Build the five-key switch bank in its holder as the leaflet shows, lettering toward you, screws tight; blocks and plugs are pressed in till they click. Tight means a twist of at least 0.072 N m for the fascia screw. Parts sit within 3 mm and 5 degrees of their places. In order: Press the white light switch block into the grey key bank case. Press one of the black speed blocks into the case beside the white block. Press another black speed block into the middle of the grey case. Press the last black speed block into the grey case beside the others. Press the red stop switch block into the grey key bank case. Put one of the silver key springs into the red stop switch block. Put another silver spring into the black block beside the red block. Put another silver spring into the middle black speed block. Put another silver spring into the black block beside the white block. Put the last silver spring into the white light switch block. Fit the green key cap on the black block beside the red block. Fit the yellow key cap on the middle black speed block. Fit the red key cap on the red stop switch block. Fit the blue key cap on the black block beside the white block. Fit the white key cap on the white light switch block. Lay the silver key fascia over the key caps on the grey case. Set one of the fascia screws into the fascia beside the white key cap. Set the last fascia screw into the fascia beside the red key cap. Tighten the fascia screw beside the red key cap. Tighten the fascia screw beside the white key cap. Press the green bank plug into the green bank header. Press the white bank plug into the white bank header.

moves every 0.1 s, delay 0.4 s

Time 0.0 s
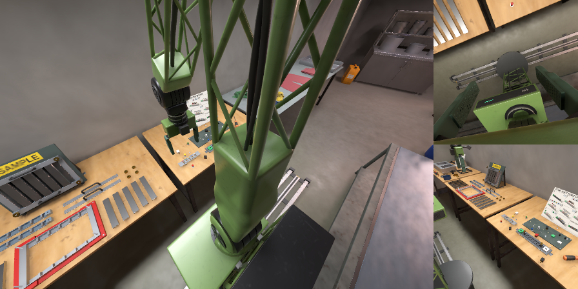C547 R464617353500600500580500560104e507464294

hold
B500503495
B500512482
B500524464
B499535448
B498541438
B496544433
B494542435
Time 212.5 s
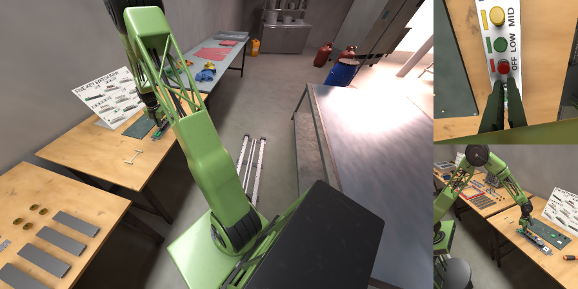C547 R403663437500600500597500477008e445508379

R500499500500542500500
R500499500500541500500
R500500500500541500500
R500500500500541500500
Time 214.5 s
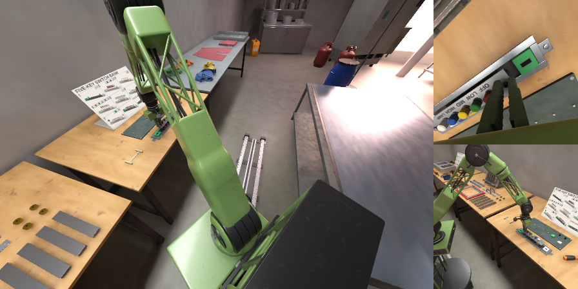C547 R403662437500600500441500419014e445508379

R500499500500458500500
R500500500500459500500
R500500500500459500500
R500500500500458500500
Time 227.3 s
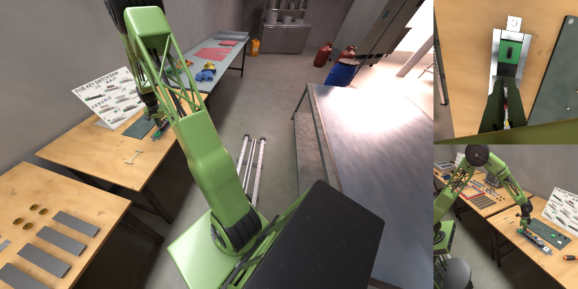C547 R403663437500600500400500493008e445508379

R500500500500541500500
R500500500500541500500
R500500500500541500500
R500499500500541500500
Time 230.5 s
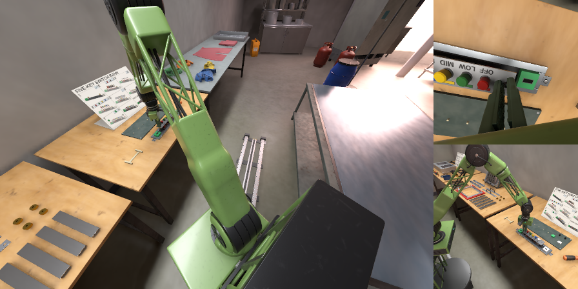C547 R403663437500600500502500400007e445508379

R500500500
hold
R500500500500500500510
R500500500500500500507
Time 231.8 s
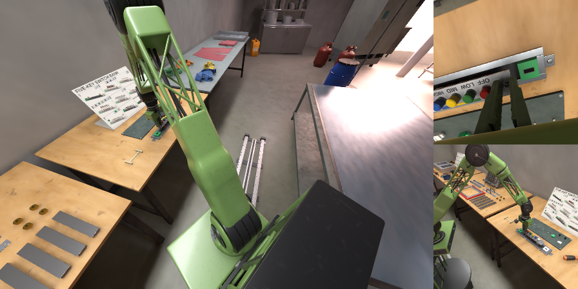C547 R403662437500600500466500406014e445508378

R504499510500464500500
R503499510500462500500
R503500511500462500500
R504500511500462500500
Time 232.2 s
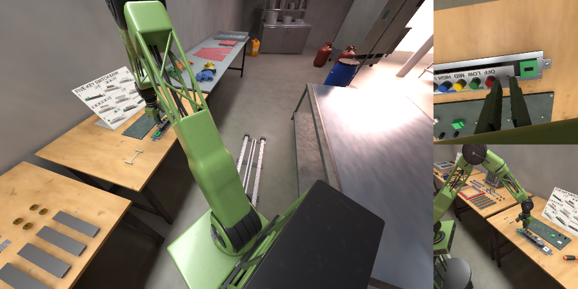C547 R403656438500600500487500401014e448505377

R503500510500462500500
R503500510500462500500
R504500511500462500500
R504500511501462500500
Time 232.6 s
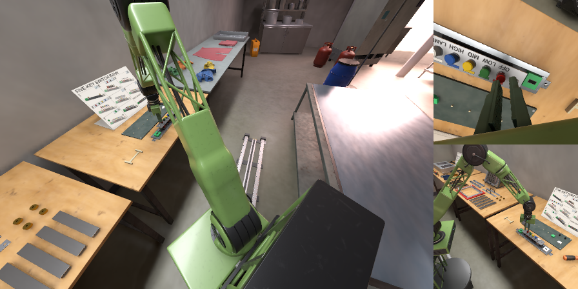C547 R405656443500600500541500409014e449506379

R503500510501462500500
R503500510500462500500
R503500511500462500500
R503500511500462500500
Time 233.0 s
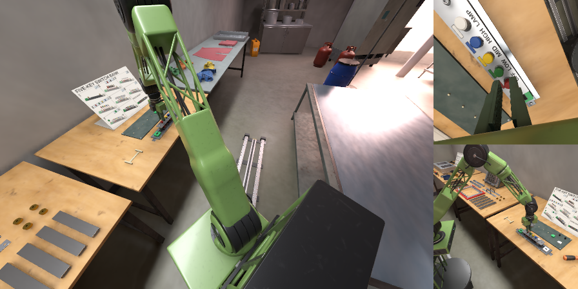C547 R407656447500600500583500445014e450508382

R503500510500461499500
R504501510500461500500
R504500511500462500500
R503500511500462500500
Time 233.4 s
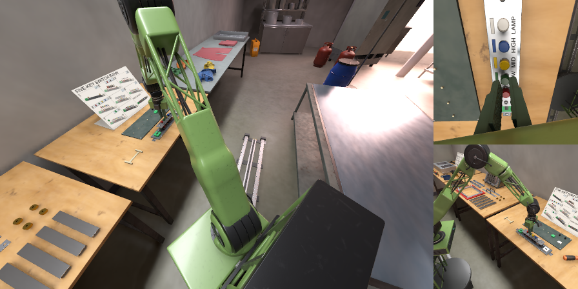C547 R408656452500600500600500505014e451509385

R502500510500462500500
R504500510500462500500
R504500511501462500500
R503500511501462500500
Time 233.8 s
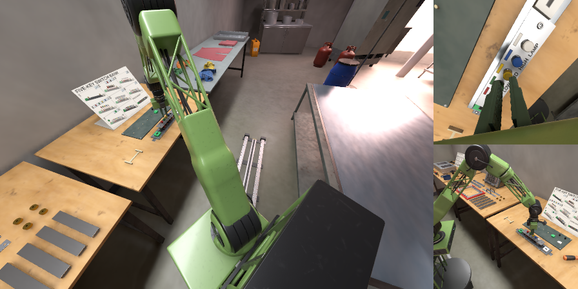C547 R410656457500600500581500559014e452511387

R503500510500462500500
R504500510500462500500
R504500511500462500500
R503500511500462500500
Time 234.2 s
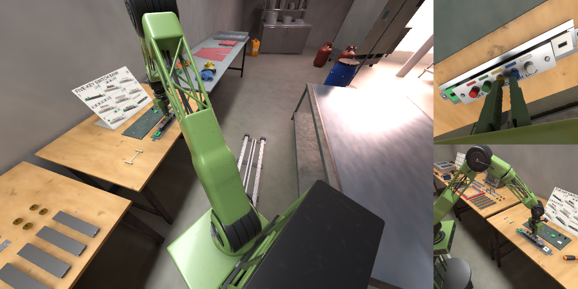C547 R411656461500600500543500590014e453512389

R503501510500462500500
R503500510501462500500
R503499511501462500500
R503500511500462500500
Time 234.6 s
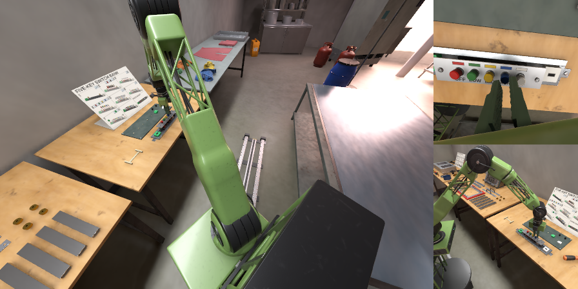C547 R412656465500600500488500599014e454514392

R504500511500462500500
R504500510500462500500
R503501510500462500500
R503502510500462500500
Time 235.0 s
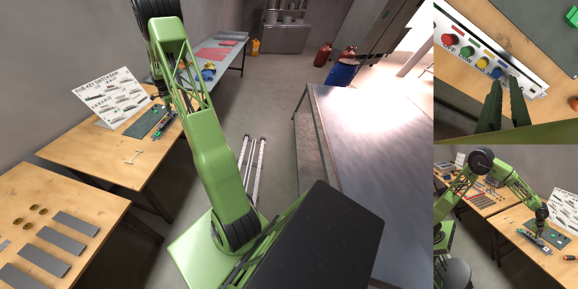C547 R414656470500600500437500577014e455515394

R503505510501464500500
R503506509501467500500
R502506507500475500500
R501505505500485500500
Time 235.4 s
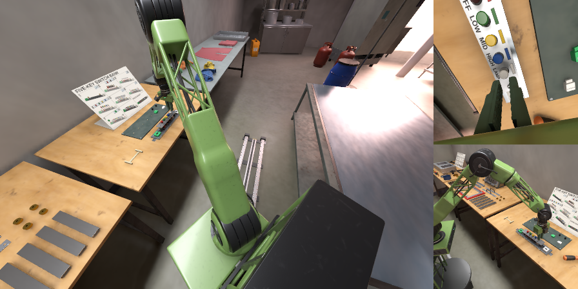C547 R415656474500600500405500532014e456517396

R501502502500493500500
hold
R500500500
hold
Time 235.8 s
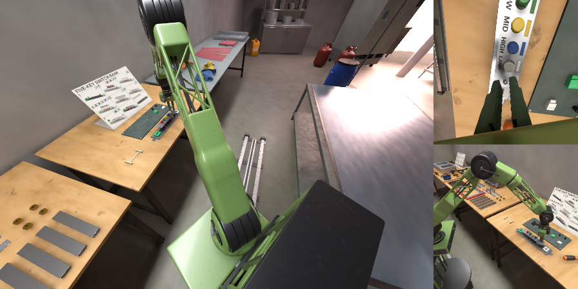C547 R416658478500600500401500485014e456520399

hold
hold
R500504500
R501507500
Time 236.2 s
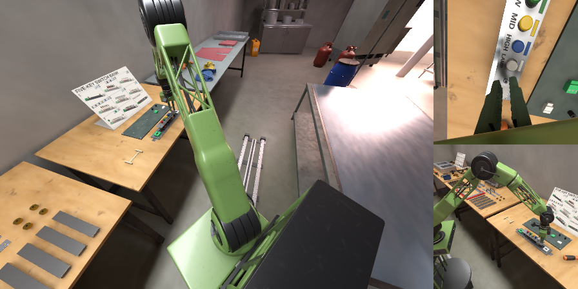C547 R416659478500600500402500479014e456520400

R501508500
R500506500
R500504500
R500502500
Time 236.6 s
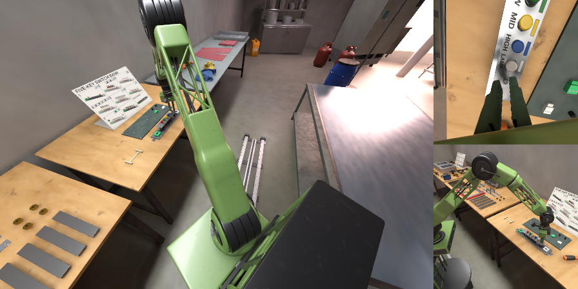C547 R416660478500600500402500479014e456521400

hold
hold
R500500500500517500493
R500500500500534500500
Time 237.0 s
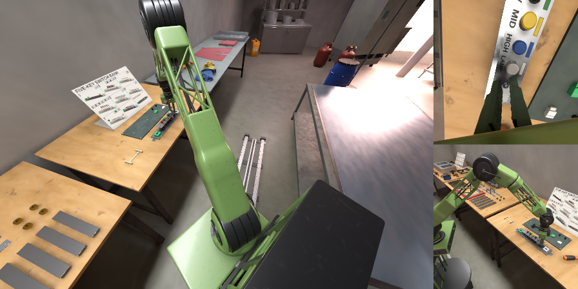C547 R417662478500600500402500479014e455522401

R499500500500541500500
R500500500500541500500
R500500500500541500500
R500500500500541500497
